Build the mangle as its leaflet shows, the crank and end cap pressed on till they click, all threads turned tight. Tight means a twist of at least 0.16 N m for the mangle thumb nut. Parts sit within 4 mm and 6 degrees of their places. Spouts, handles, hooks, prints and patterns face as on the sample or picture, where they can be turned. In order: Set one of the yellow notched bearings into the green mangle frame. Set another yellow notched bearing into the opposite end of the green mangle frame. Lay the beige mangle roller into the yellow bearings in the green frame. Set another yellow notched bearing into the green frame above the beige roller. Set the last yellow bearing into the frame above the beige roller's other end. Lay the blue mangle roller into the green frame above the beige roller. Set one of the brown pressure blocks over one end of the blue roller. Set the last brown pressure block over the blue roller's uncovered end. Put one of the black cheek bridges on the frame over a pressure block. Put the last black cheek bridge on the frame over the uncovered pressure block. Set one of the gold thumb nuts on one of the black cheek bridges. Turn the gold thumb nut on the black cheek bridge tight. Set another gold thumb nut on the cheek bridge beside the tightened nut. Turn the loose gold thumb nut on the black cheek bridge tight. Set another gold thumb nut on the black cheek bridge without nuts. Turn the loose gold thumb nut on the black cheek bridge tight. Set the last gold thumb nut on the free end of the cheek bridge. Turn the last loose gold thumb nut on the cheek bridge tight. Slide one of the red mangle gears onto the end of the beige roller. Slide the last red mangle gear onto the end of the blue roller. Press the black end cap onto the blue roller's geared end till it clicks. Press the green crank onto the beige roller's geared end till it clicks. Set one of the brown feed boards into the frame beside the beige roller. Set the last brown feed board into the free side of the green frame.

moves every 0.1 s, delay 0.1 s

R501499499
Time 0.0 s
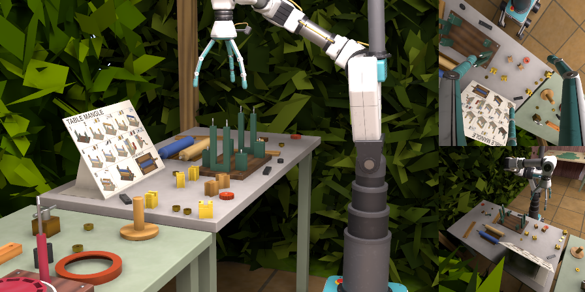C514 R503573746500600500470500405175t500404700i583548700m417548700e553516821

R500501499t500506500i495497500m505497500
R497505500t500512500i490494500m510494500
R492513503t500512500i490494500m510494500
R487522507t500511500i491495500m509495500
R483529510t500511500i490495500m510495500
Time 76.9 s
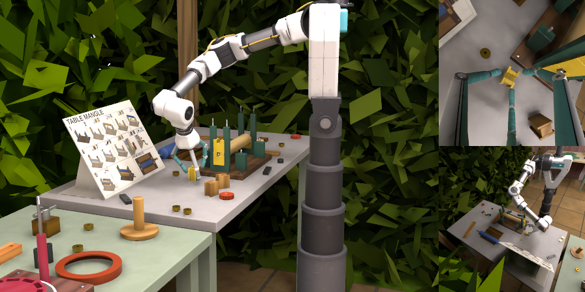C514 R476657771513585551597500475056t500465699i529517699m470517699e502553805

Rt500508500i493496500m507496500
Rt500511500i490494500m510494500
Rt500511500i490494500m510494500
Rt500501500i498499500m502499500
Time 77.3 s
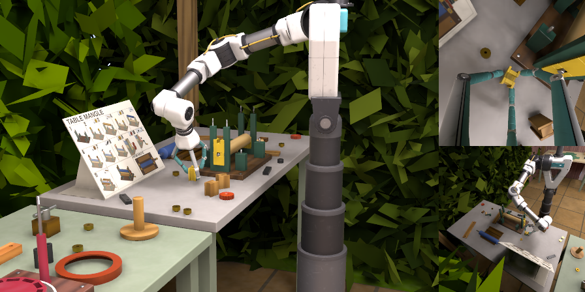C514 R476657772513585551597500475038t500474699i522513699m478513699e502553805

Rt500504499i494496498m505497498
Rt500508497i489493496m510494496
Rt500509497
Rt500511497i490493497m509494497
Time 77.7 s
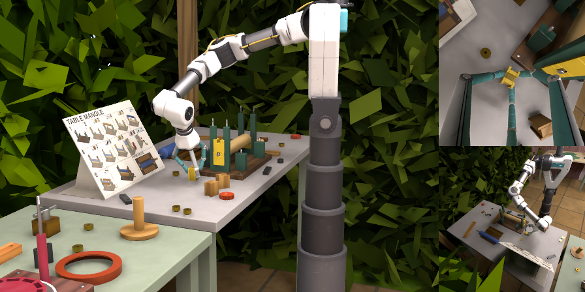C514 R476657772513585551597500475033t500475699i519512699m481512698e502553805

Ri491492497m508493498
hold
hold
R501493500500501500500
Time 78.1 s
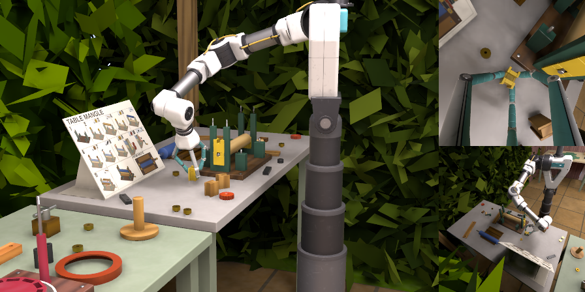C514 R476657772513585551597500475032t500476699i518512699m482511699e502553805

R500486502500502501500
R496479511498506502500t500509498i492491497m507492497
R493476522497511503500
R490473534495516504500
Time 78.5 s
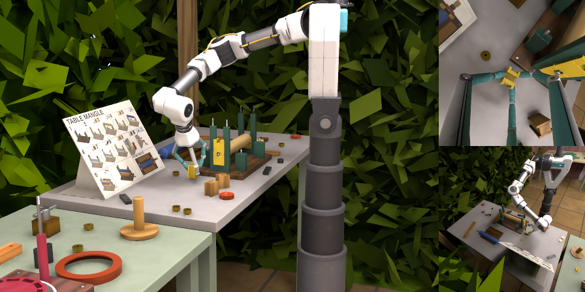C514 R475653773514586549596501472033t500475699i518512699m481511699e503550809

R488472541495520505500
R488471545494522505500i493491497m507493498
R491471545495523505500e523481539
R495470545495524504500
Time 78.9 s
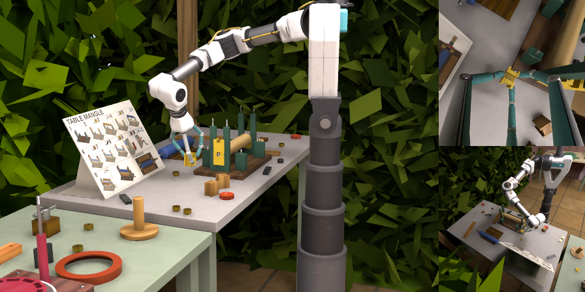C514 R471644786519590540587503451033t500475699i519511699m482511699e510544823

R501471544496524503500
R509471542496524502500
R516471541496523502500m506492498
R525471538497524501500
